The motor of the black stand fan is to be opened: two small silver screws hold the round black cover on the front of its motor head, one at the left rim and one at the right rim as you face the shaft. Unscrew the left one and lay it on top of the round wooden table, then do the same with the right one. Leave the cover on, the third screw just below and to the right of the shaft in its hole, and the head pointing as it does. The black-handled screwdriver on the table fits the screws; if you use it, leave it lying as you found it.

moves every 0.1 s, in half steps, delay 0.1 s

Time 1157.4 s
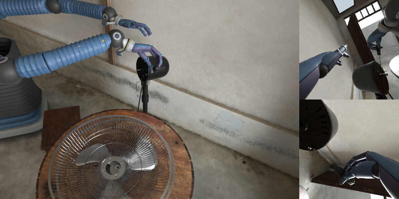C546 R516668460553564445581481555022t515523644i523560642m506561643r489561637e358648426 L489671529543572446421559517000t562380584i533372636m482361634r480375635e343662624

R490498502502504495500
R490496502
R490496502501502497500
R492496501501504497500
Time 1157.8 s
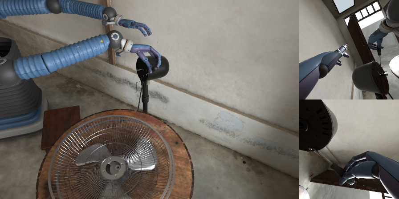C546 R515668460553564444582478553022t515523644i523560642m506561643r489561637e357649424 L489671529543572446421559517000t562380584i533372636m482361634r480375635e343662624

R492498501501504497500
R494498502501502497500
hold
R496494502
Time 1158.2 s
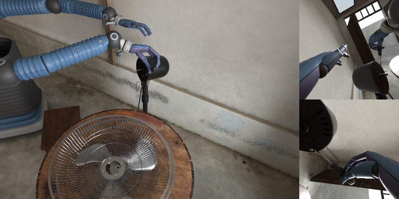C546 R514669460553563444582476551022t515523644i523560642m506561643r489561637e356650423 L489671529543572446421559517000t562380584i533372636m482361634r480375635e343662624

hold
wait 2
R496498502
hold
hold
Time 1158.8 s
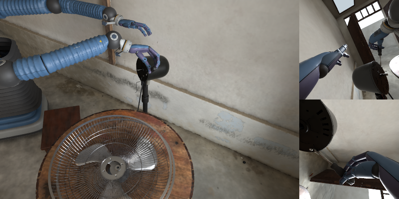C546 R514669460553563444582476551022t515523644i523560642m506561643r489561637e356650423 L489671529543572446421559517000t562380584i533372636m482361634r480375635e343662624

R498494501
hold
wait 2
R501494502499498503500
R503494503498496505500
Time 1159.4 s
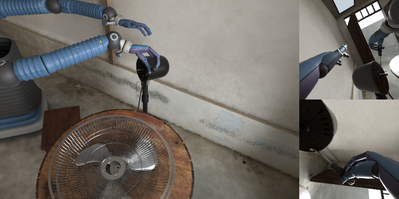C546 R514669460553563444582476551022t515523644i523560642m506561643r489561637e356650423 L489671529543572446421559517000t562380584i533372636m482361634r480375635e343662624

R507494506496494506500
R509494505496494506500
R509494505498494505500e515496526
R506492504498494505500
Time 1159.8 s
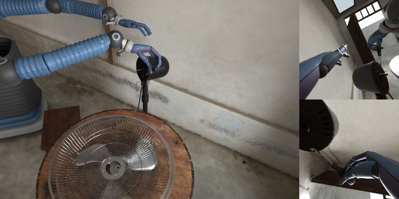C546 R516669460553565445581481555022t515523644i523560642m506561643r489561637e358649426 L489671529543572446421559517000t562380584i533372636m482361634r480375635e343662624

R504492505498494505500t503530498m500490495
R506496504498494505500
hold
hold
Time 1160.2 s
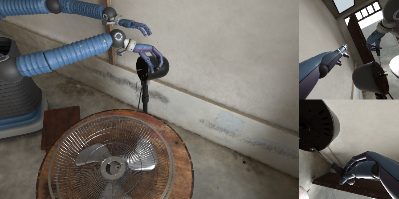C546 R518669461552566446580485559022t515523645i523560642m506561642r489561637e359647428 L489671529543572446421559517000t562380584i533372636m482361634r480375635e343662624

R496492502500500500500
hold
R497494503
hold
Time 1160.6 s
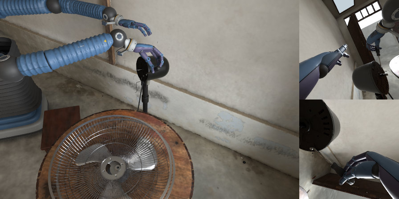C546 R518669461552566446579486559022t515523645i523560642m506561642r489561637e359647429 L489671529543572446421559517000t562380584i533372636m482361634r480375635e343662624

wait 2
R496496502
hold
R496498500
hold
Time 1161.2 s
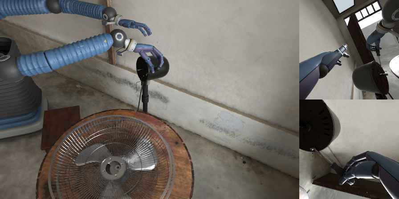C546 R518669461552566446579486559022t515523645i523560642m506561642r489561637e359647429 L489671529543572446421559517000t562380584i533372636m482361634r480375635e343662624

hold
hold
R500496504499498503500
R503496503497498503500
R504496505497496503500
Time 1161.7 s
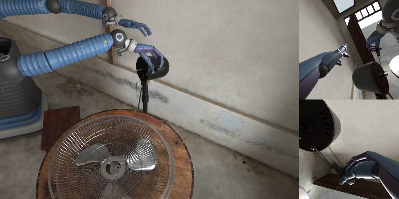C546 R518670461552567447579487560022t515523645i523560642m506561642r489561637e359647429 L489671529543572446421559517000t562380584i533372636m482361634r480375635e343662624

R503496503498496505500
R503494503500496504500
R502494504499496503500
hold
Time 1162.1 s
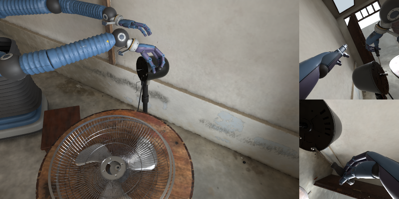C546 R520670461551568447578490562022t515523645i523560642m506561642r489561637e361647431 L490671529543572446421559517000t562380584i533372636m482361634r480375635e343662624

hold
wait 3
R493494499501504497500
R488494498501506493500
R484494498502508490500
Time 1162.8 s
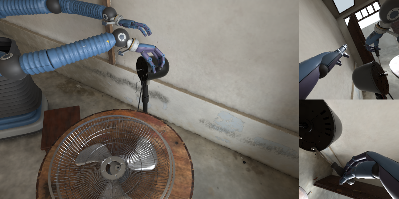C546 R520670461551568447578490562022t515523645i523560642m506561642r489561637e361647431 L490671529543572446421559517000t562380584i533372636m482361634r480375635e343662624

R483494496502508490500
R483494496502508490500
R484496498502508490500
R486498497503508492500
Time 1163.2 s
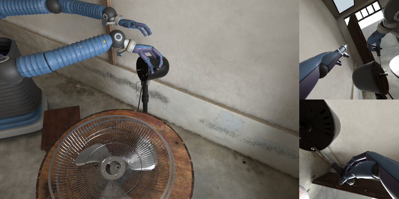C546 R517669460553565445580483557022t515523645i523560642m506561642r489561637e358648427 L489671529543572446421559517000t562380584i533372636m482361634r480375635e343662624

R486496497503508492500e498508496
R484496498502508490500e498506494
R484496498502508490500
hold
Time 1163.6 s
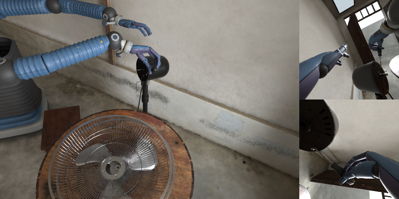C546 R514670460553563444582477552022t515523645i523560642m506561642r489561637e356649423 L489671529543572446421559517000t562380584i533372636m482361634r480375635e343662624

hold
hold
R496494502
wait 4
R498492501
R500490500
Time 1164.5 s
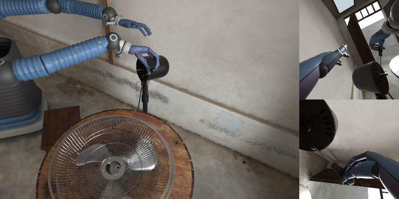C546 R513670459553563443583475550022t515523645i523560642m506561642r489561637e355649422 L489671529543572446421559517000t562380584i533372636m482361634r480375635e343662624

hold
R498492501
R497490499
hold
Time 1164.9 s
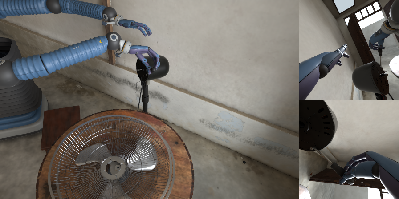C546 R514669459553563443583475550022t515523645i523560642m506561642r489561637e356649423 L489671529543572446421559517000t562380584i533372636m482361634r480375635e343662624

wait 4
R498496501
hold
R498496501
R498496501
hold
